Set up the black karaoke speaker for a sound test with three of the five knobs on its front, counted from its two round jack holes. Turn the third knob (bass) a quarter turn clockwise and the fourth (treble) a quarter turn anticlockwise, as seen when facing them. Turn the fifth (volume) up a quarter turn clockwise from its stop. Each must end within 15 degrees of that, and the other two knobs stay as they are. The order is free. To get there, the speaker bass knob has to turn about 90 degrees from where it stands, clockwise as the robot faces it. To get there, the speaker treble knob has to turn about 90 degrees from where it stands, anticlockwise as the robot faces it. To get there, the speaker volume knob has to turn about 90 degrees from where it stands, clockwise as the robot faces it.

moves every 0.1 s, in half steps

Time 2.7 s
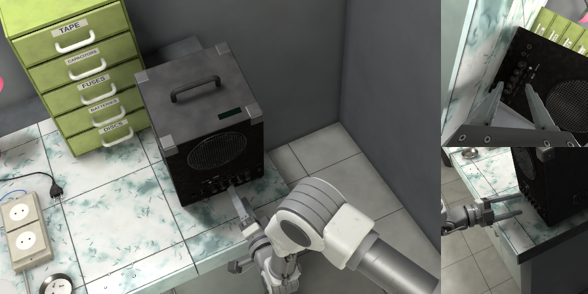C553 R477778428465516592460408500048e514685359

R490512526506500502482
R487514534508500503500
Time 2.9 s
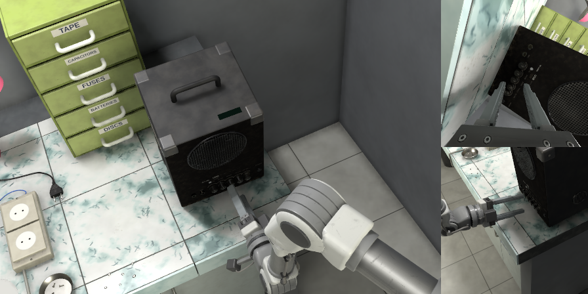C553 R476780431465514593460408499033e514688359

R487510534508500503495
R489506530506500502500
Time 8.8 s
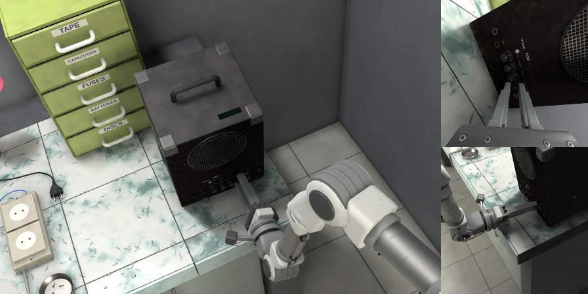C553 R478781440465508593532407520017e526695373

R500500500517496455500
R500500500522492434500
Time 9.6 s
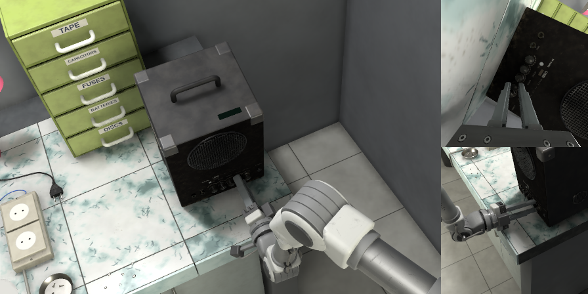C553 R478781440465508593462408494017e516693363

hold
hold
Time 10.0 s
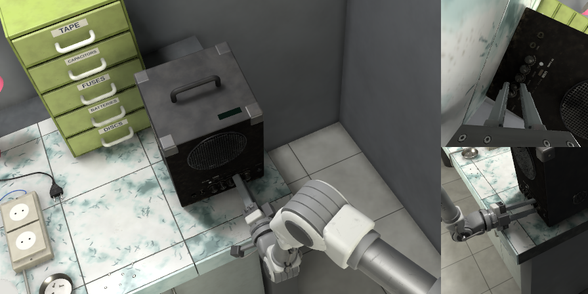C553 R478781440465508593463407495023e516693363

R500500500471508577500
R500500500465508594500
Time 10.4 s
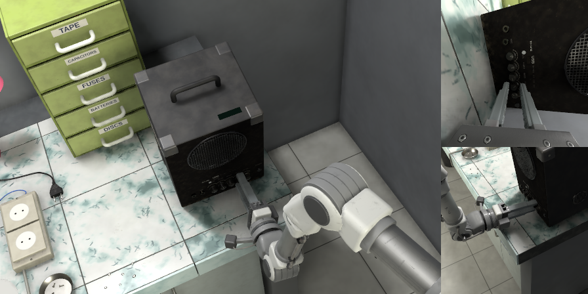C553 R478781440465509593523404518023e525694371

R500500500494502523477
hold
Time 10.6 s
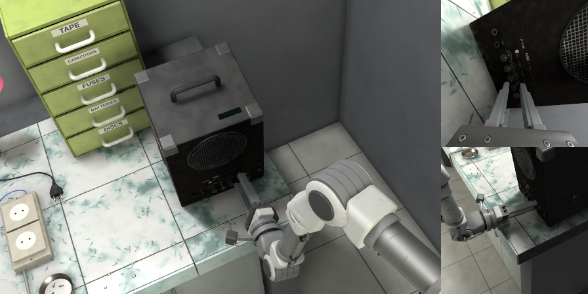C553 R478781440465509593533408521018e526694373

hold
hold
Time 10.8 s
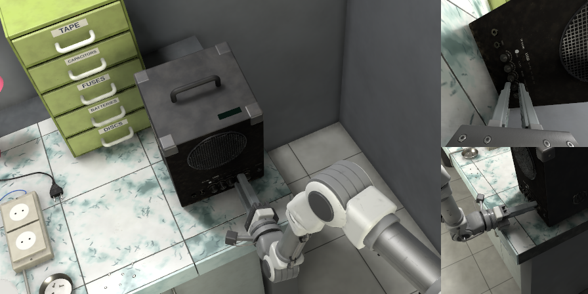C553 R478781440465508593533408521017e526695373

R501498503500498494500
R499500502507496475500
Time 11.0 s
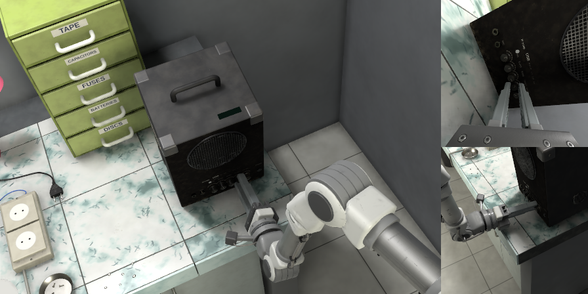C553 R478781440465509593530407520017e526694372

R500500500517496455500
R500500500524494434500
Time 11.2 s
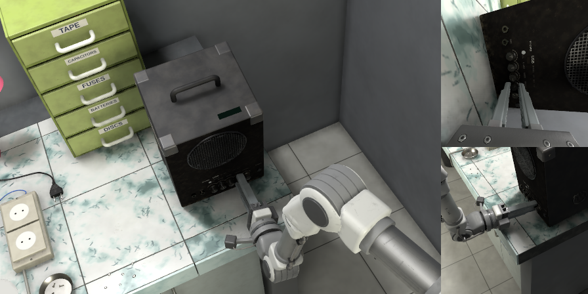C553 R478781440465508593511401512017e524694370

R500500500527492421500
R500500500525492426500
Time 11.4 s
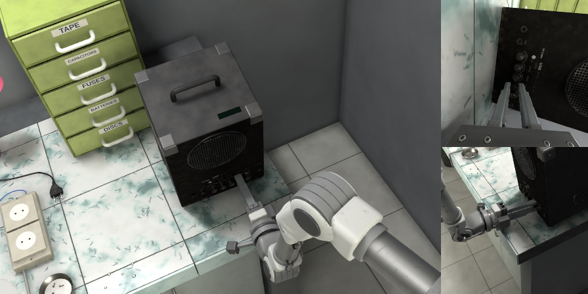C553 R478781440465508593482402501018e520694367

R500500500520494441500
R502500501511498466500
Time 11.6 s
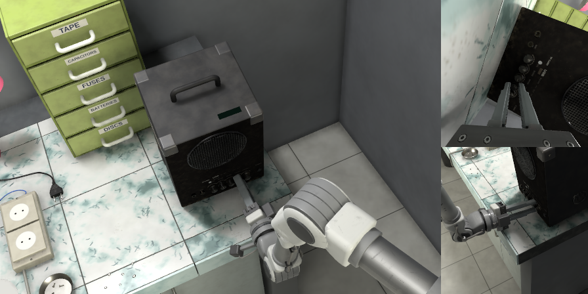C553 R478781440465508593464407495017e517693364

R502500501502500488511
hold
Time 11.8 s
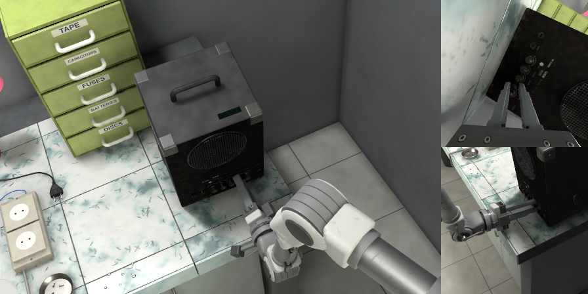C553 R478781440465509593462408494026e516693363

R500500500500500500500
hold
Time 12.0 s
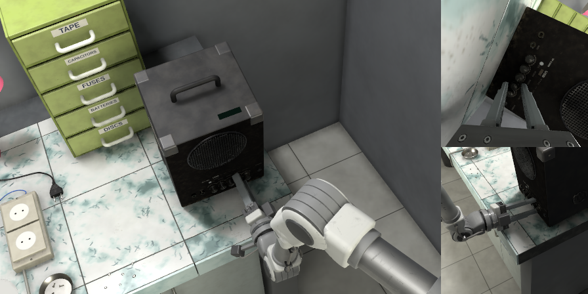C553 R478781440465508593462408494028e516693363

hold
R500500500
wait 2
R512500502499500502500
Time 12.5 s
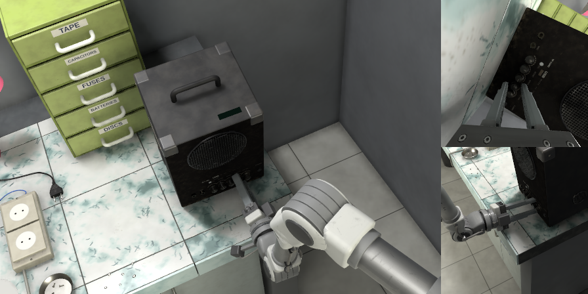C553 R478781440465509593462408494028e516693363

R522500504499500504500
R525500507
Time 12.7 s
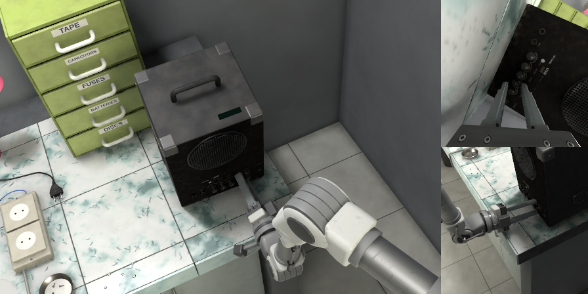C553 R480781440465509593463407494028e517693364

R522500510499500502500
hold
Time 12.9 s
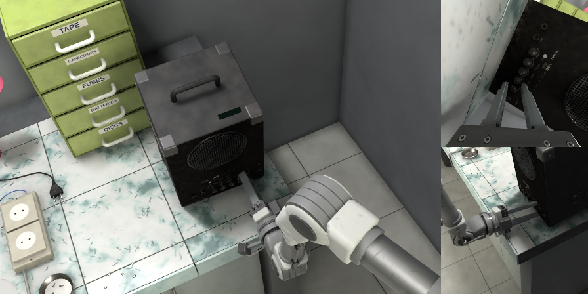C553 R482781441465509593464407495028e518693365

R505500504499500502472
hold
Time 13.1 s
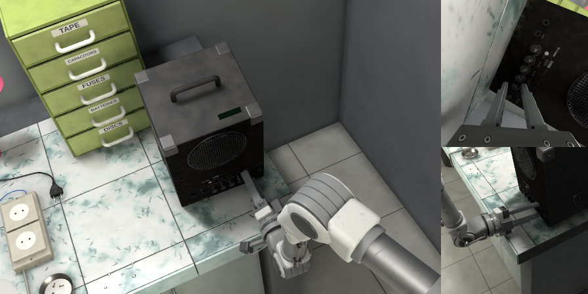C553 R483781442465509593464407495028e518693365

hold
hold
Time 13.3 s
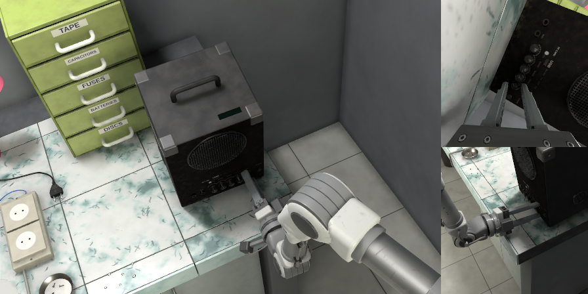C553 R483781442465509593464407495028e518693365

hold
hold
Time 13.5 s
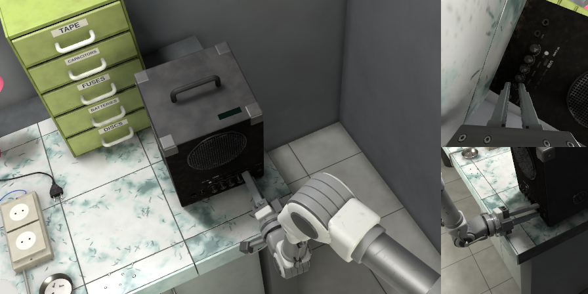C553 R483781442464508593464407495018e518693365

hold
hold
R500502500497500501500
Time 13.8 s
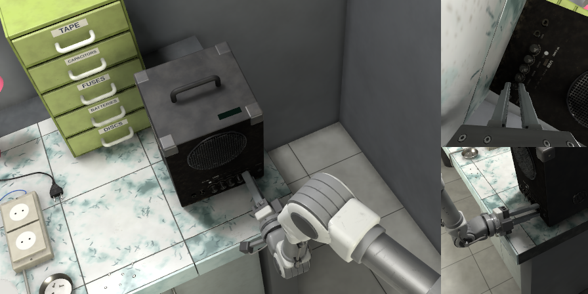C553 R483781442464508593464407495017e518693365

R500502500490502520500e505498504
R500502500482504542500
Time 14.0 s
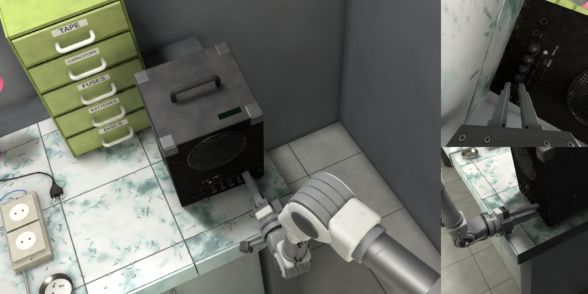C553 R483781442464508593470405497017e519693366

R500502500475508561500
R500502500471508572500
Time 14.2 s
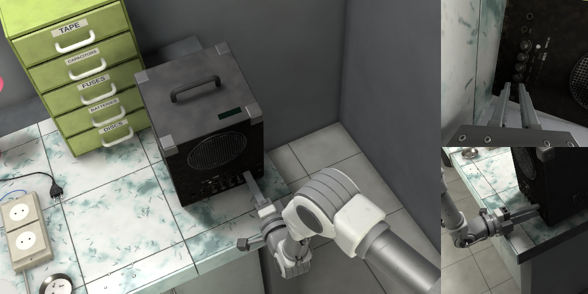C553 R483781442464508593491401505018e522693369

R500502500473506567500
R500502500478504554500
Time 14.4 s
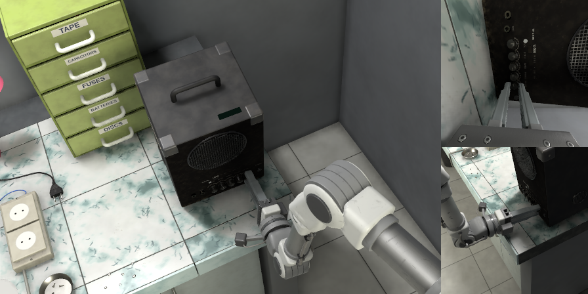C553 R483781442464508593517403515018e526694372

R500500500486504531500
R500500500494502511510
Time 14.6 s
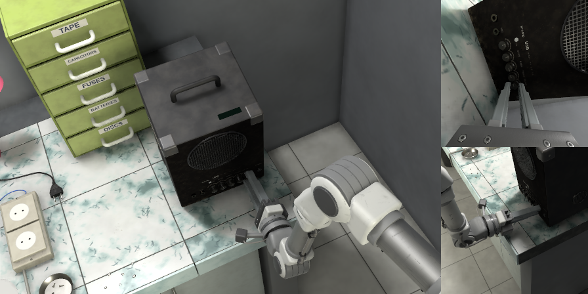C553 R483781442465508593530407520017e529694374

R500500500499500502506
hold
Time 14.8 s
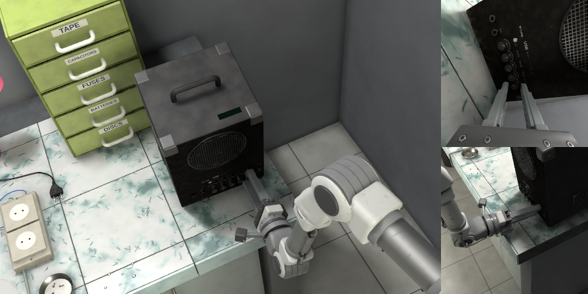C553 R483781441465508593531407520025e529694374

hold
R500500500503500492500
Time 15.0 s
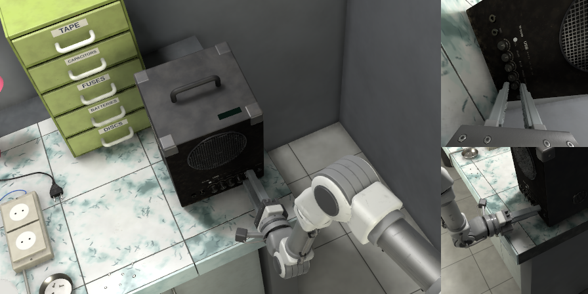C553 R483781442465508593531407520023e529694374

R500500500515496461500
R500500500527492427500
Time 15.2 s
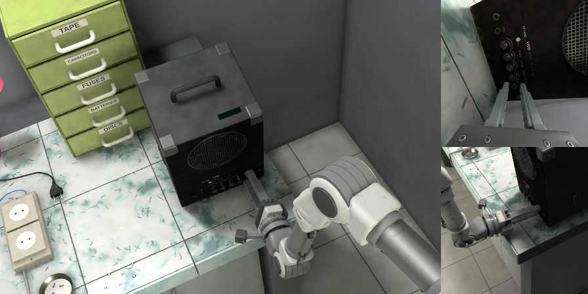C553 R483781442465508593520403516023e527694373

R500498500533492410500
R500498500532494414500e449496453
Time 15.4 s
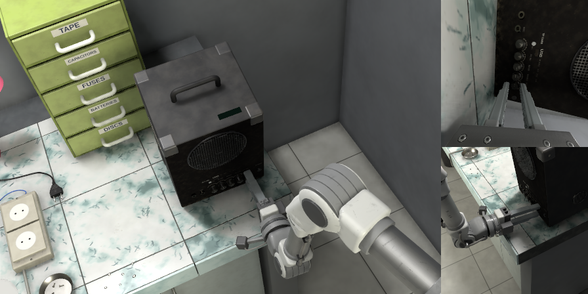C553 R483781442464508593487401504023e522693369

R500498500520496446500
R500500500508498479477
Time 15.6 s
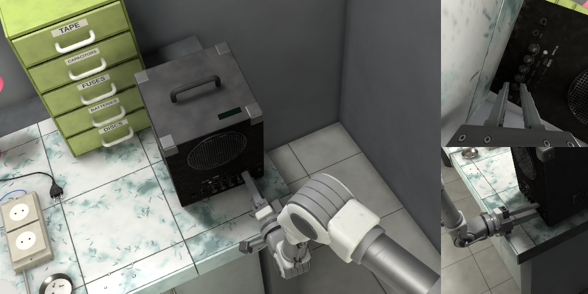C553 R483781442464508593465406495023e518693365

hold
hold
